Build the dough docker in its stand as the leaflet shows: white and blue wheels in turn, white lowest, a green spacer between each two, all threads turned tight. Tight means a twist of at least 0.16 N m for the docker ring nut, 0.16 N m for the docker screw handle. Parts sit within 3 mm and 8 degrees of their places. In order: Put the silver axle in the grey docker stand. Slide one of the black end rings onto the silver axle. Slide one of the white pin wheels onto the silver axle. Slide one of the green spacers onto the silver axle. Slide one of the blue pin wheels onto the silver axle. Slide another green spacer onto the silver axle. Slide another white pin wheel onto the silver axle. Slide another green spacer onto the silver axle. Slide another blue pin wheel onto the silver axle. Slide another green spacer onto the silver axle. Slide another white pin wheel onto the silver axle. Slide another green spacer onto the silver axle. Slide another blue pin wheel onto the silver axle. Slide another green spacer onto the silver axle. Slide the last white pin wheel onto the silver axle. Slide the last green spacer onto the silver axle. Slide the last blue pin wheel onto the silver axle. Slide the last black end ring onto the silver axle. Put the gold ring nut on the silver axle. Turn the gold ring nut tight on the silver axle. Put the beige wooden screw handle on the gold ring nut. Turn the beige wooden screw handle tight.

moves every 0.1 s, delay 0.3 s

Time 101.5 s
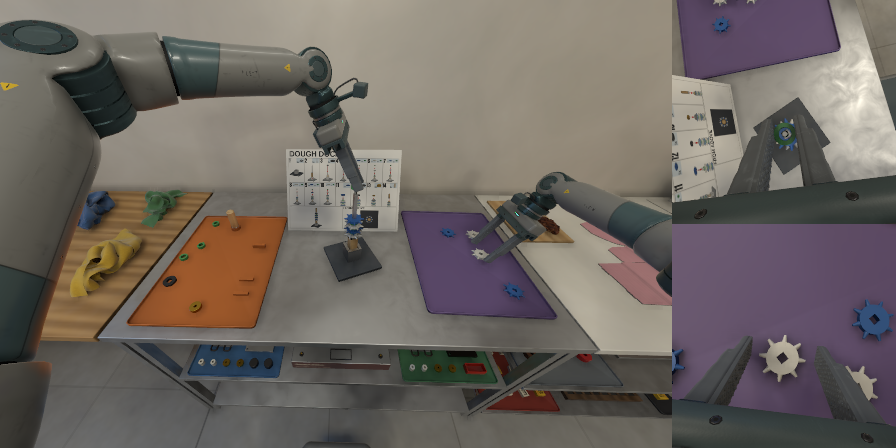C541 R616646381458591499498500600074e636571297 L509580378542591496490500401024e413514329 E501540

L499541498e501521509
L499546499e501523509
L499543499500500499500e502521508
L499530499e502519507
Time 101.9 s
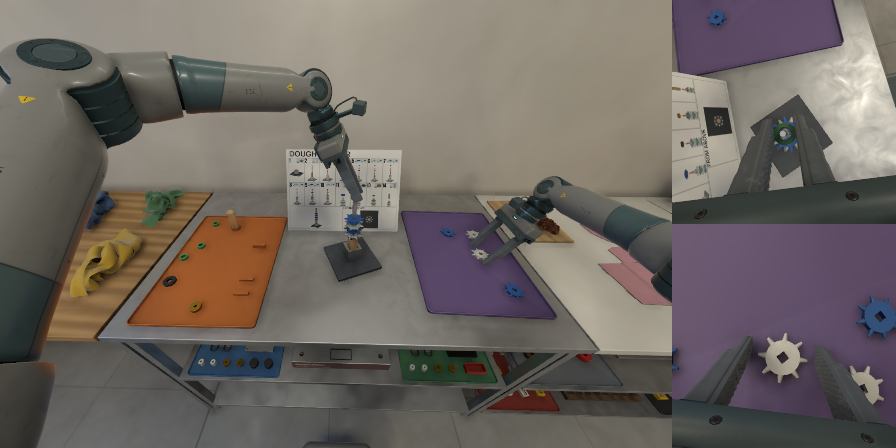C541 R616647382458591499498500600074e635572298 L510590378542591496490500401024e412519331 E501540

L499517499e502512504
hold
hold
hold
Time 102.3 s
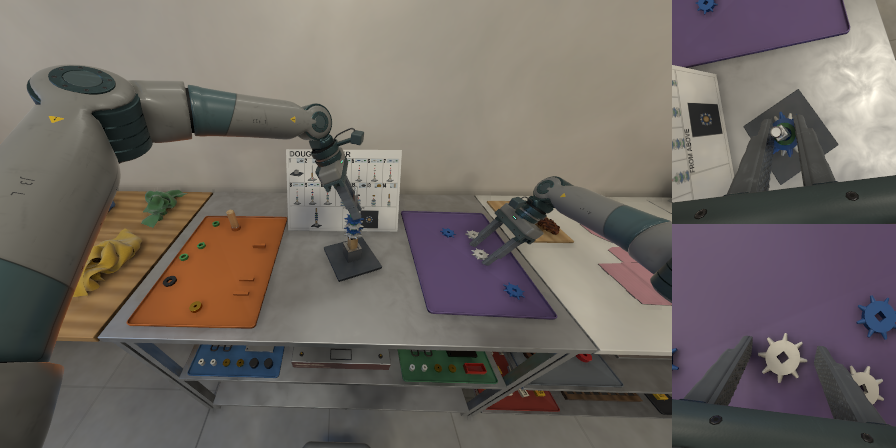C541 R616647382458591499498500600074e635572298 L510602378542590496490500401024e412525333 E501540

hold
R499499498500500500479 L499499499500500500518
hold
hold
hold
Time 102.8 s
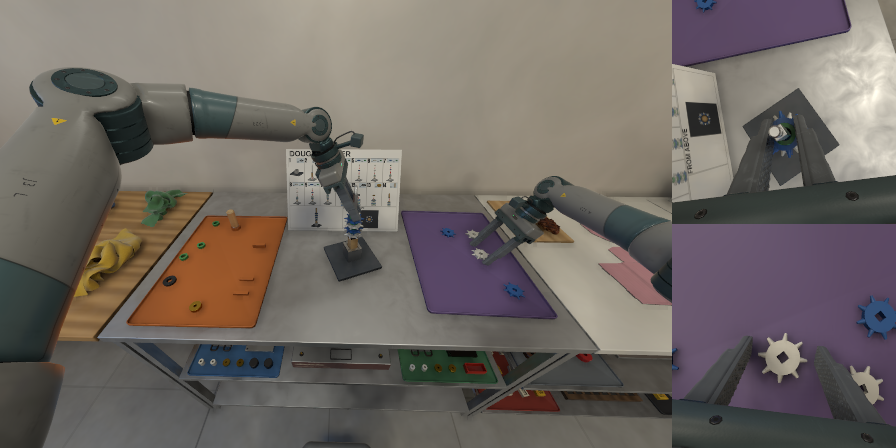C541 R616647382458591499498500600072e635572298 L510603378542590496490500401030e412525333 E501540

L495498499
R498499499500499500495 L489497500
R498496499 L476495501
R497489499501500500500 L460494503
R492476499501501500500 L443495504500499500500
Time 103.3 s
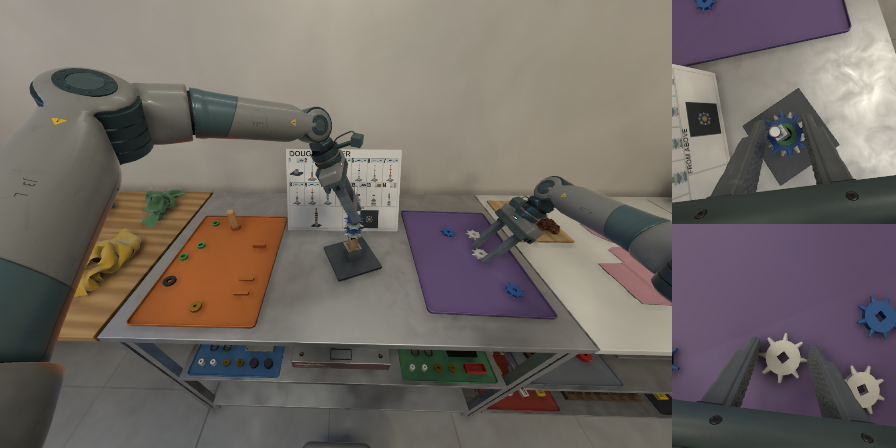C541 R616647381458591499498500600057e635572298 L509603378542591496490500401042e411525332 E501540

R485461499501503500500e505481497 L429497505e451506485
R474448498500504500500 L422502506e450508483
R463440498500506500500 L418507507499499500500
R453438497499507500500 L419511507499498500500
